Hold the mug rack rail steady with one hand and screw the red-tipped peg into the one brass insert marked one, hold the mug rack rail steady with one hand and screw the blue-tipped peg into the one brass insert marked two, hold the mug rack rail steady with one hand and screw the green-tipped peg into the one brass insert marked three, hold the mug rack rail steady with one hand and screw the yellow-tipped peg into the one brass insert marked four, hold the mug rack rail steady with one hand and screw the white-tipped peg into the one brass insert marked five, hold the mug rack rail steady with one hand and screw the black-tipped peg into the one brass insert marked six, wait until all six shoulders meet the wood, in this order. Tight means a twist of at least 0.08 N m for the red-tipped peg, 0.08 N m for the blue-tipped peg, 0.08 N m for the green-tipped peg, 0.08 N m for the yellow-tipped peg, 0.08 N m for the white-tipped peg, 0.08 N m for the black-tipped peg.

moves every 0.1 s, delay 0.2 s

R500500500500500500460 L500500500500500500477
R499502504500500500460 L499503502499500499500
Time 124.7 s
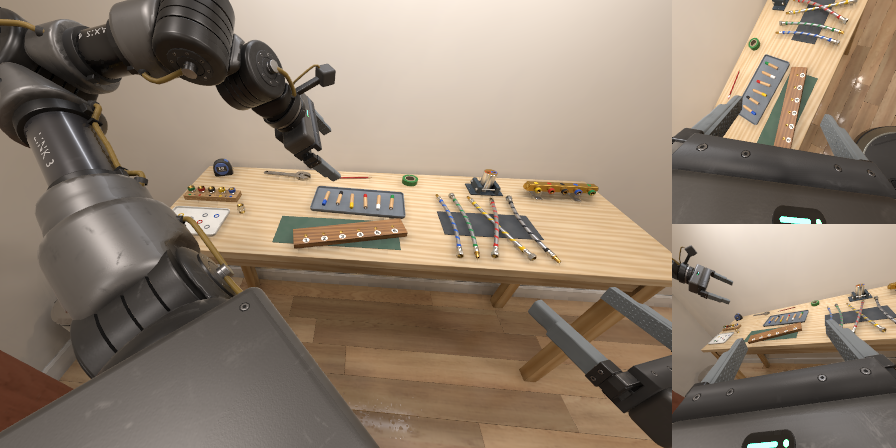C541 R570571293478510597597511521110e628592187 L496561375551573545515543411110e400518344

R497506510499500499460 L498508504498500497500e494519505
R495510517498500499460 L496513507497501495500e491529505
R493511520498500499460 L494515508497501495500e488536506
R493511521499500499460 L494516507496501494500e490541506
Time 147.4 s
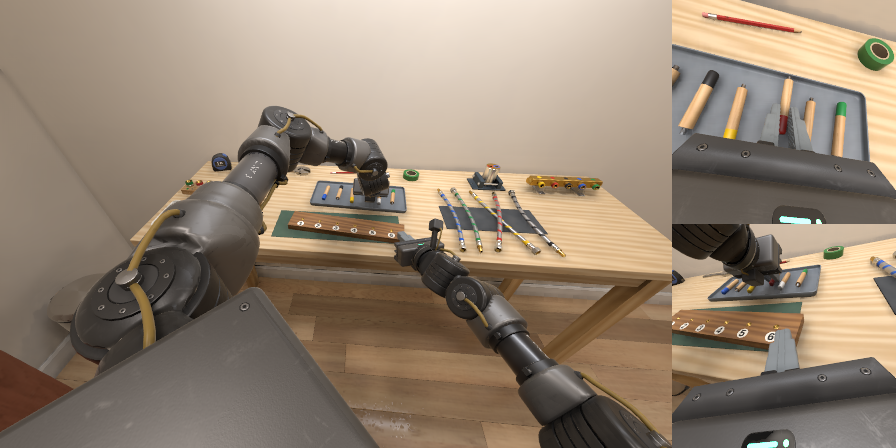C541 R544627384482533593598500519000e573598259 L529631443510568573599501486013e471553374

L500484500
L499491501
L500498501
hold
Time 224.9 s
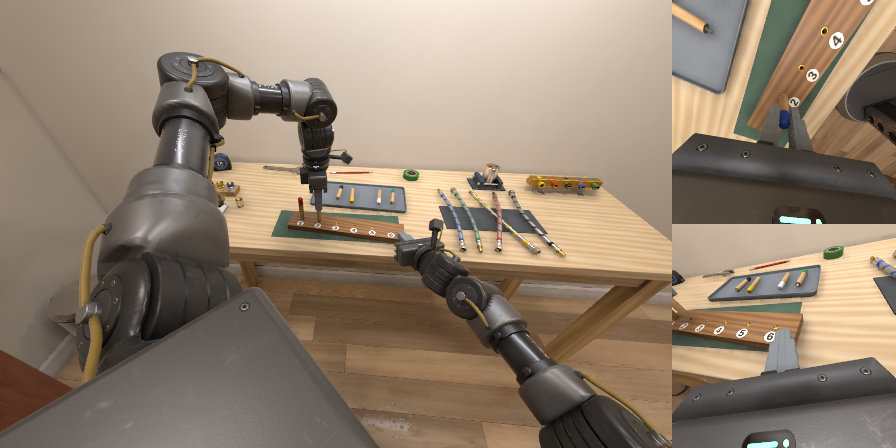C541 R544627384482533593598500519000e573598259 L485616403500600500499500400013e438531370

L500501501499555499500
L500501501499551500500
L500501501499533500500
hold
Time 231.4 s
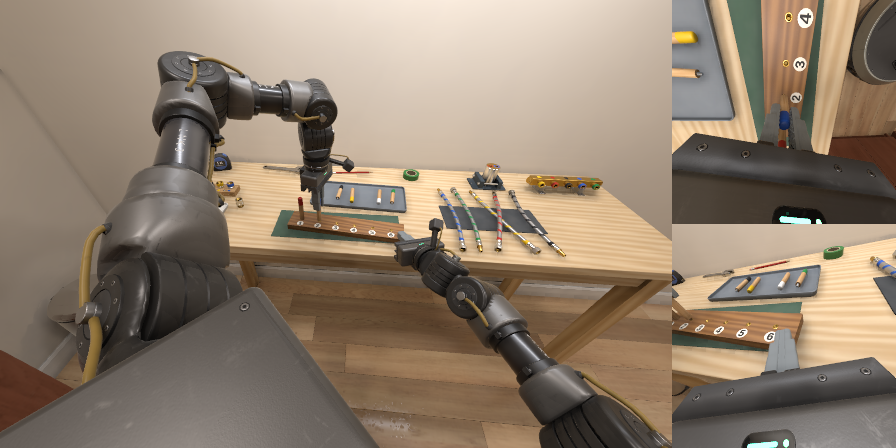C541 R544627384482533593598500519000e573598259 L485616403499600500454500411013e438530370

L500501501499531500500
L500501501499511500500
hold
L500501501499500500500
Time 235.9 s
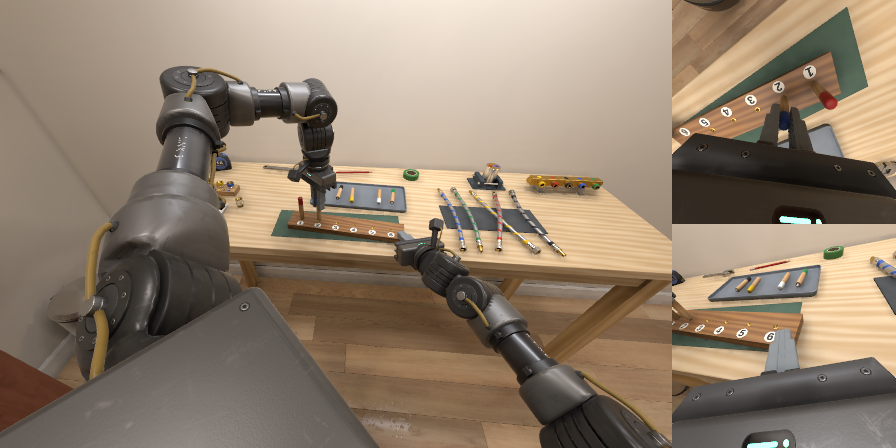C541 R544627384482533593598500519000e573597259 L485617403500600499445500583013e437535371

L501501501500557500500
L501500501499556499500e501494499
L501501501499556499500
L500501500499556500500
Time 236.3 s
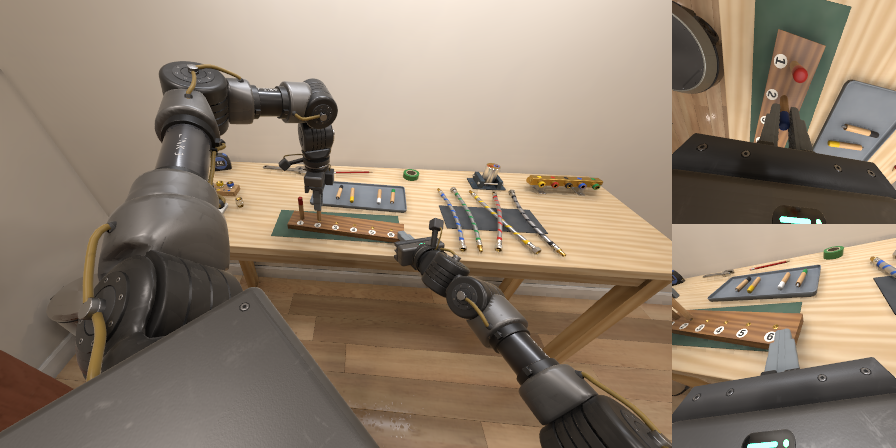C541 R544627384482533593598500519000e573597259 L485617403499600500515500599013e437534370

L500501500499556500500e502495499
L500501500499557500500
L500501500499556500500e500500500
L500501500499557500500
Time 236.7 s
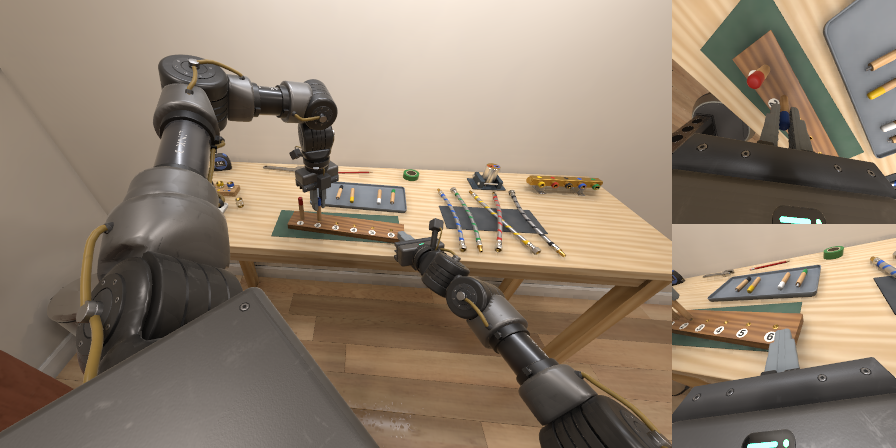C541 R544627384482533593598500519000e573598259 L485617403500600500583500555013e438532370

L500501500499556500500
L500501500499556500500
L500501500499556500500e500501500
L500501500499557500500
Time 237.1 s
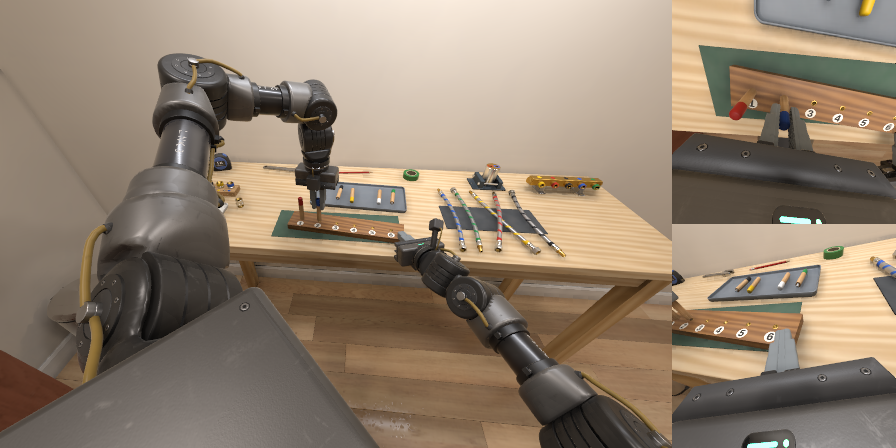C541 R544627384482533593598500519000e573598259 L485617403500600500594500466013e438531370

L501501500499557500500
L501501501499557500500e502501501
L500500501499557500500
L500501501499556500500
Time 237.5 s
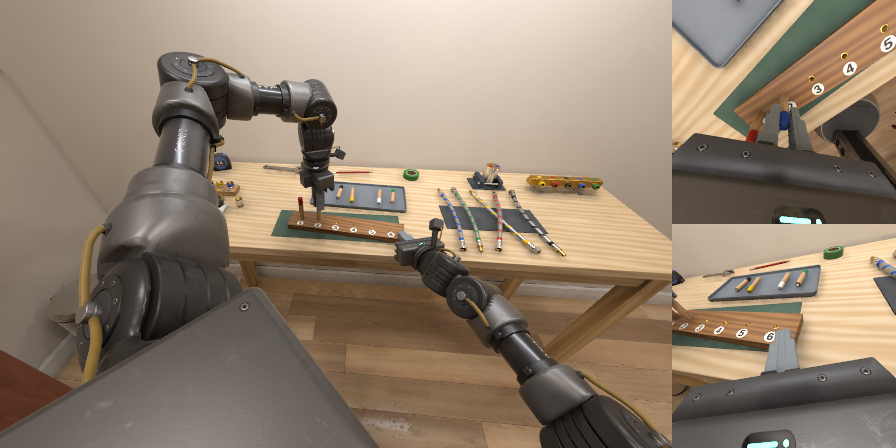C541 R544627384482533593598500519000e573598259 L485617403500600500538500408013e438531369

L500501500499556500500e500501500
L500501500499557500500
L501501501499556500500
L501500501499552500500
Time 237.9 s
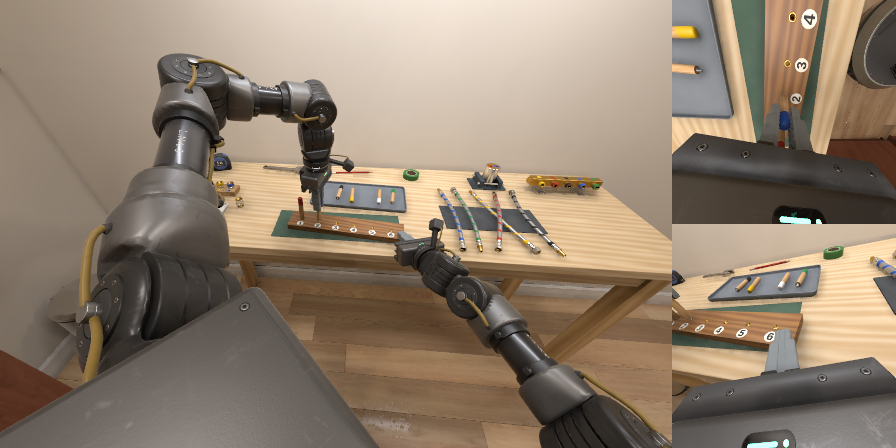C541 R544627384482533593598500519000e573598259 L485617403500600500467500406013e437531370

L501500501499533500500
hold
L500500500499502500500
hold
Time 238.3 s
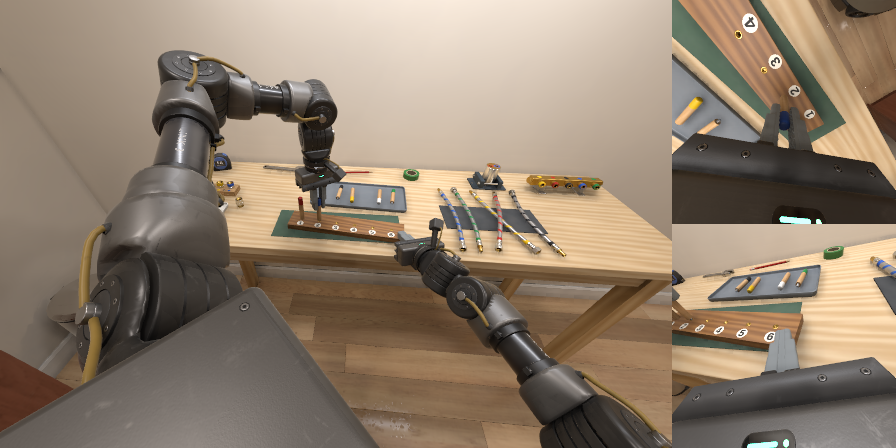C541 R544627384482533593598500519000e573597259 L485617403500600500413500450013e438530369

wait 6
L500499500500499500514
L500499500500495500510
L500500500499477500500
L500501500499456501500
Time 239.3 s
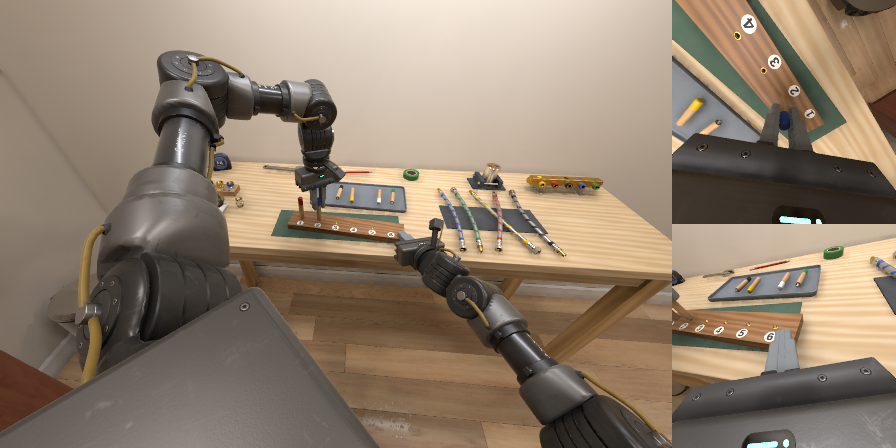C541 R544627384482533593598500519000e573597259 L485617403500600500413500450013e438530369

L501501501500445501500e500503501
L501501501500444500500
L500501500500444500500
L500501500500443500500
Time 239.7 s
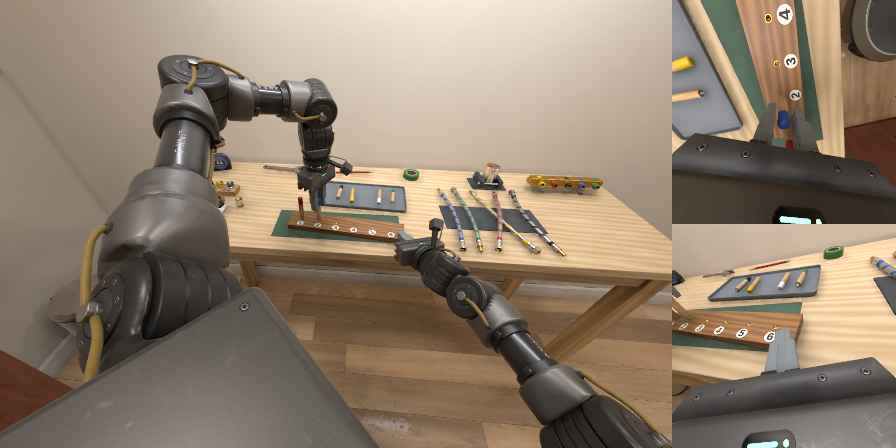C541 R544627384482533593598500519000e573597259 L485617402499600500451499413023e438532370

L500501501500444501500e498503500
L501501501500444501500
L501500501500444501500
L500501501500443500500
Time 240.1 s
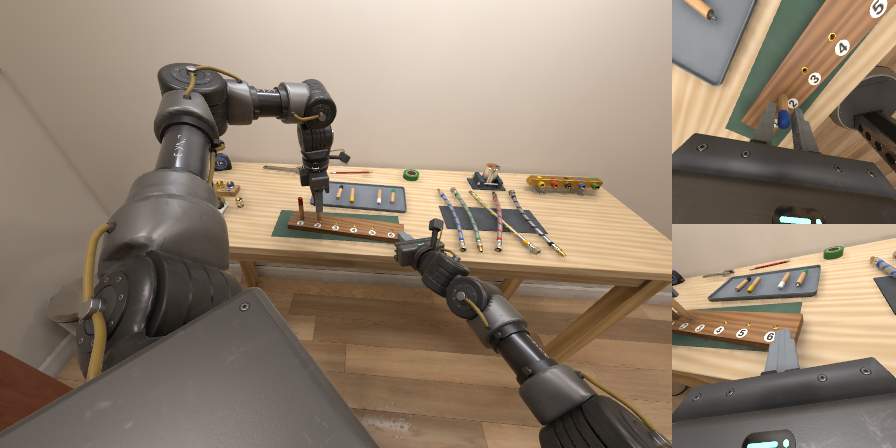C541 R544627384482533593598500519000e573598259 L485617402500600499532499405023e437534370

L500501501500444500500e498503500
L500501500500443501500
L501501500500444501500
L501501501500444501500
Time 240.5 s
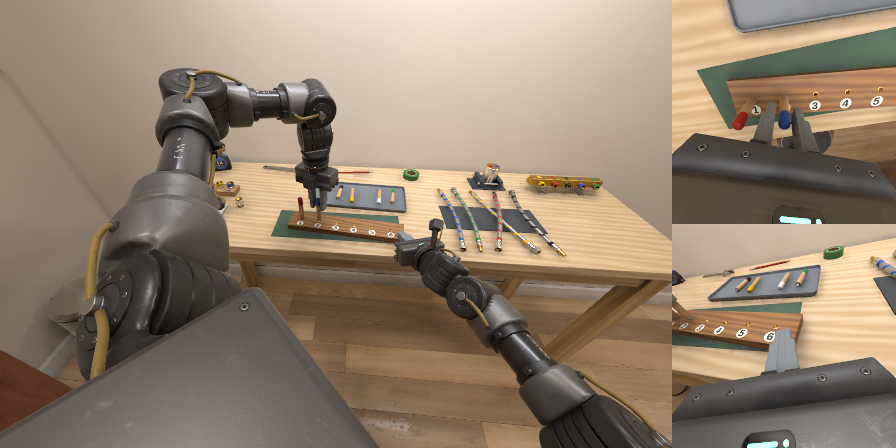C541 R544627384482533593598500519000e573597259 L485617402500600499592500460023e436536370

L500501501500444500500e500498500
L500501501500445500500
L501500500500444501500e501499500
L500501500500444501500
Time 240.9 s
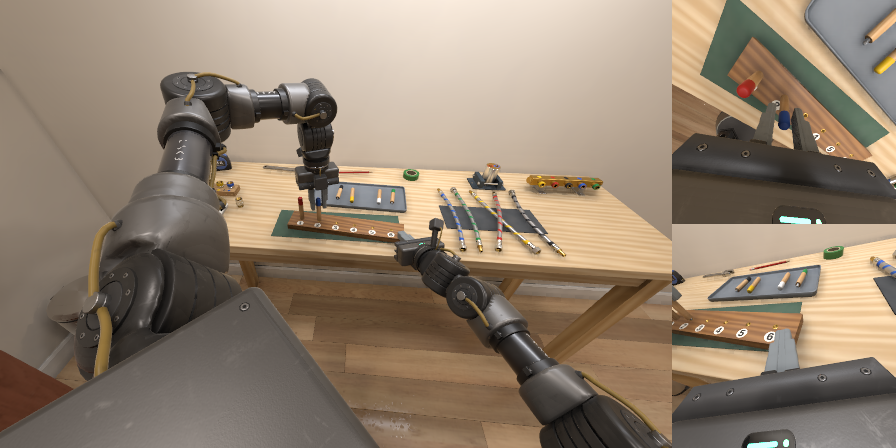C541 R544627384482533593598500519000e573597259 L485617402500600499592501540023e436537371

L501501501500444501500e500500500
L500501501500444500500e500495499
L501500501500444500500
L500500500500444501500
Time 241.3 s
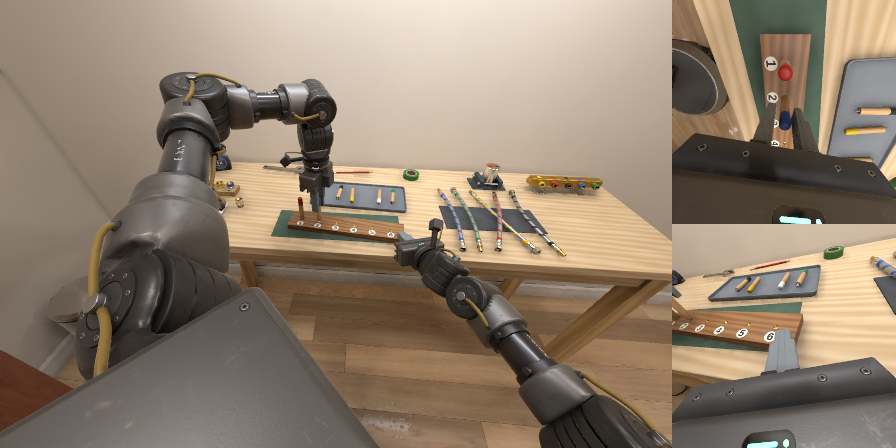C541 R544627384482533593598500519000e573598259 L485617402500600499532501595023e436537371

L500501501500444501500
L501501501500443500500e501498500
L500501501500444500500
L501500500500444500500e501499500
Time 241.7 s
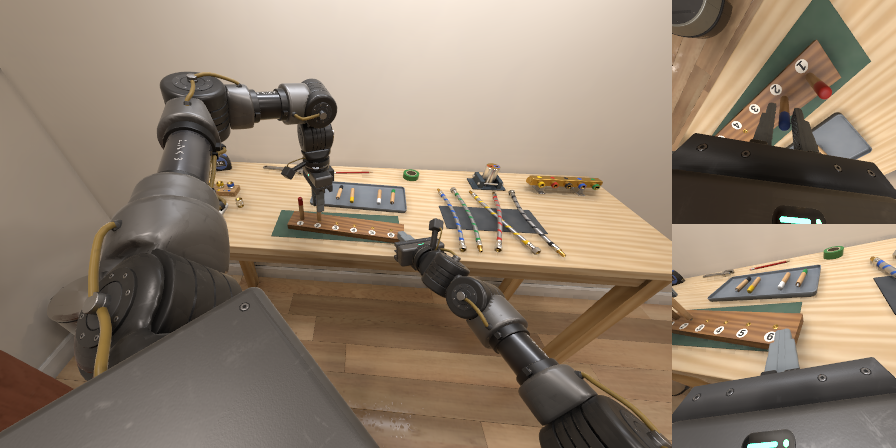C541 R544627384482533593598500519000e573598259 L485617402500600499461500592023e436538371

L500501500500444501500
L501501501500447500493
L500501501500466500500
L500501501500491500500
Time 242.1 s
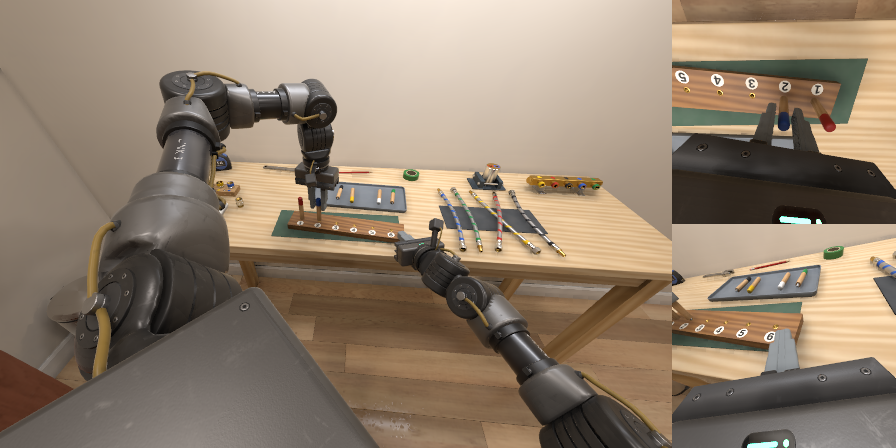C541 R544627384482533593598500519000e573598259 L485617402500600499406500534023e436537371

L500501501500521500494e500495499
L501501501500544500500
L500501501500555500495
L500501501499557500500
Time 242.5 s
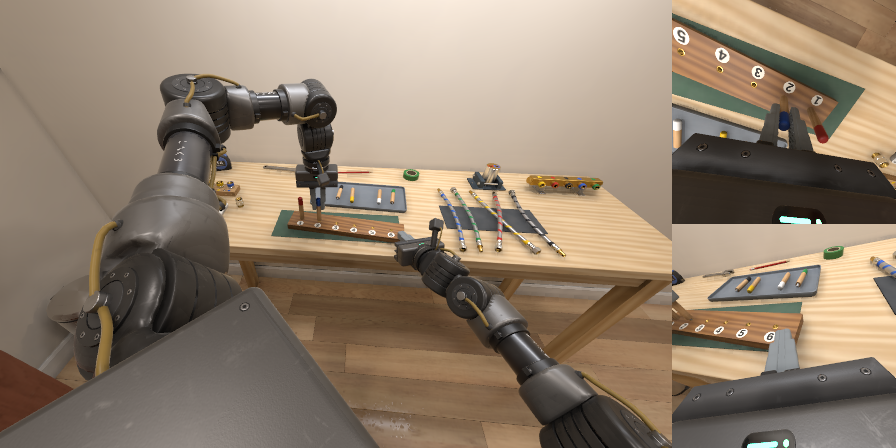C541 R544627384482533593598500519000e573597259 L485617402500600500400500507013e436538371

L500501500499556500495e501494499
L500501500500556500504
L501501500499556500500
L501501501499556500500e502495499
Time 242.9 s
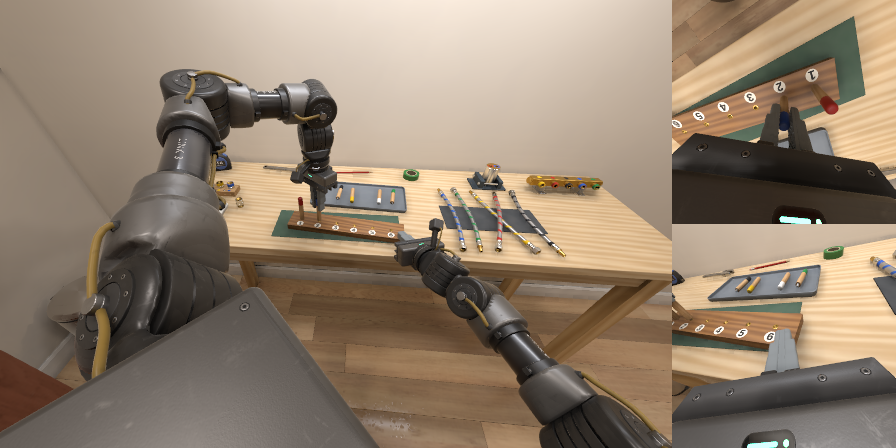C541 R544627384482533593598500519000e573598259 L485617402500600500437500578013e436536370

L501501501499557499500
L501501501499557499500
L501501500499556500500e501494499
L501501500500556500500
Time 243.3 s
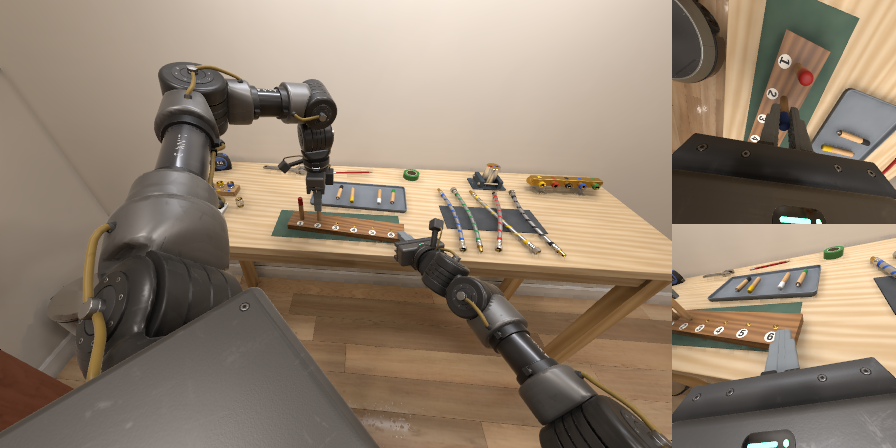C541 R544627384482533593598500519000e573597259 L485617403500600500515500599013e437534370

L501501500499557499500
L500501500499556500500
L500501501499556500500
L500501501499556500500
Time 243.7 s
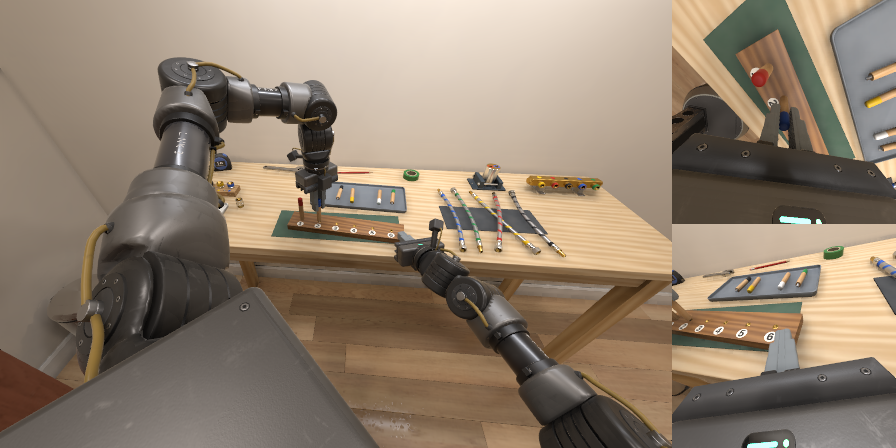C541 R544627384482533593598500519000e573598259 L485617402500600500577500564013e437532370

L500501500499557500500
L500501500499556500500e499502500
L500501500499556500500
L500501501499556500500
